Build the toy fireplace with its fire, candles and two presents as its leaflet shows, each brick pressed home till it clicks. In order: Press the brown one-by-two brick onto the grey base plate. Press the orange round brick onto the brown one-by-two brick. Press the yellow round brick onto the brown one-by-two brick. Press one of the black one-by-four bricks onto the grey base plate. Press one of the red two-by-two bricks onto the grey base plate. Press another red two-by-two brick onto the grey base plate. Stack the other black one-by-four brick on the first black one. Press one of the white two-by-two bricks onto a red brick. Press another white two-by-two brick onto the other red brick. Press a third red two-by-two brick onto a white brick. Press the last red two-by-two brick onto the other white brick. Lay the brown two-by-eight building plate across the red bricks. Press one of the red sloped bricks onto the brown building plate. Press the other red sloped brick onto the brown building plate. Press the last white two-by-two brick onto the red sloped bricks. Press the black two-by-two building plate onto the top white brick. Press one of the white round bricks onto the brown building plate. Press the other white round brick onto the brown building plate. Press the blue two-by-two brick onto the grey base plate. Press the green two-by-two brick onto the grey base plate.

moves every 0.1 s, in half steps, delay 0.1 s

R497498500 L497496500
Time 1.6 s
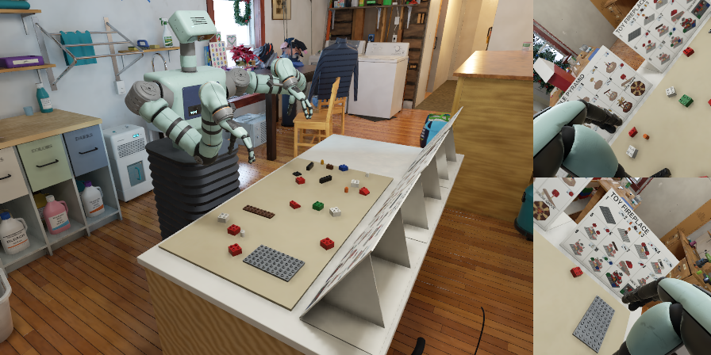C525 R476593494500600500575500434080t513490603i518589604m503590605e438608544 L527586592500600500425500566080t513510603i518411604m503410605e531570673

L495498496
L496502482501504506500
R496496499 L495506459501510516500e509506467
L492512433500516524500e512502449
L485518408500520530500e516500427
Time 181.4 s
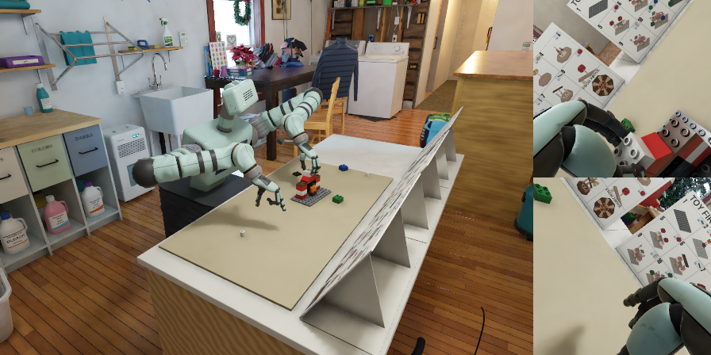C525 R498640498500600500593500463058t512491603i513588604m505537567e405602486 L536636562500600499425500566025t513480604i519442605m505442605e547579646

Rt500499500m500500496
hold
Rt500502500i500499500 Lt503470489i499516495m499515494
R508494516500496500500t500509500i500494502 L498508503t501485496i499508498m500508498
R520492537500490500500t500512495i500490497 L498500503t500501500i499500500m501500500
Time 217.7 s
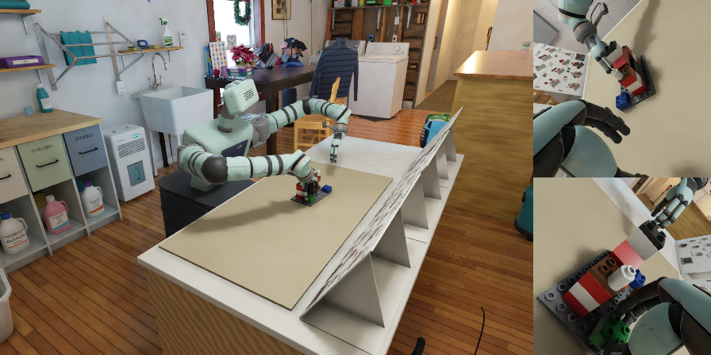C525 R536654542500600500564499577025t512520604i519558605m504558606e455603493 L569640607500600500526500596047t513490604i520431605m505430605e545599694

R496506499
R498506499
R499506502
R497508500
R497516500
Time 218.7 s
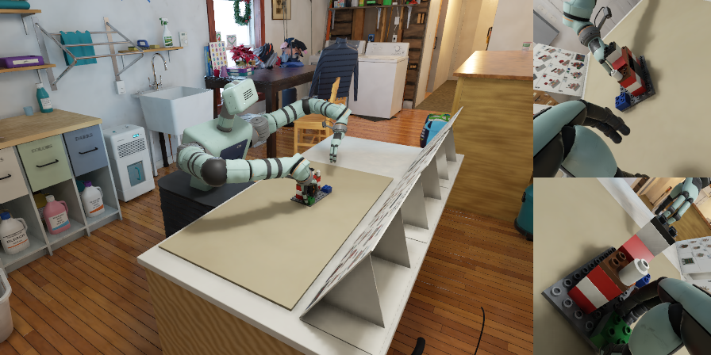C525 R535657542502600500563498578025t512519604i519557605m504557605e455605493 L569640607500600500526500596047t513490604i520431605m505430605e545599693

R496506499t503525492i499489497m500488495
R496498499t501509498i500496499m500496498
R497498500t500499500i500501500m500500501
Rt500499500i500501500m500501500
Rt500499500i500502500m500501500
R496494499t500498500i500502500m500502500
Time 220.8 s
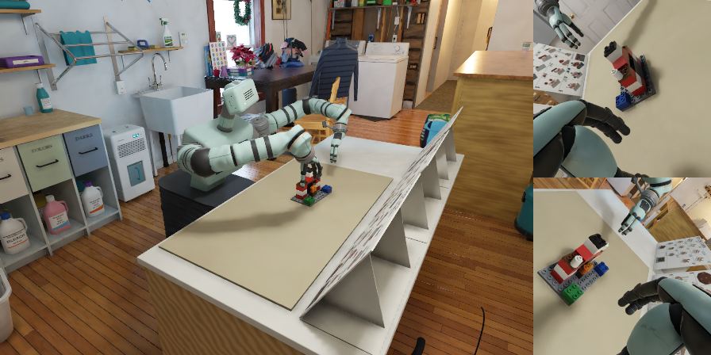C525 R532624514502600500563499578069t512499604i520581605m505581605e448596492 L569640607500600500526500596047t513490604i520431605m505430605e545599694

hold
hold
hold
hold
hold
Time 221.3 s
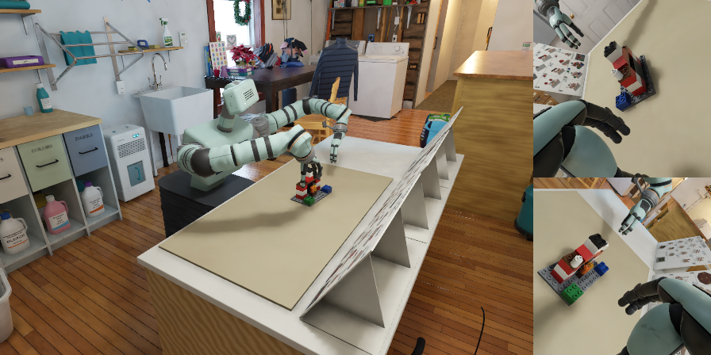C525 R532624514502600500563499578069t512499604i520581605m505581605e448596492 L569640607500600500526500596047t513490604i520431605m505430605e545599694

hold
hold
hold
hold
hold
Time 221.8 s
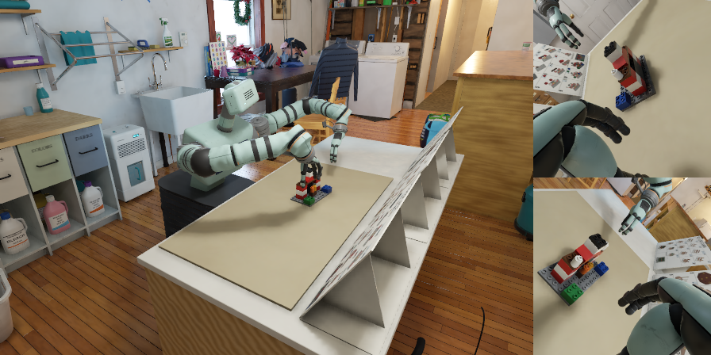C525 R532624514502600500563499578069t512499604i520581605m505581605e448596492 L569640607500600500526500596047t513490604i520431605m505430605e545599694

done
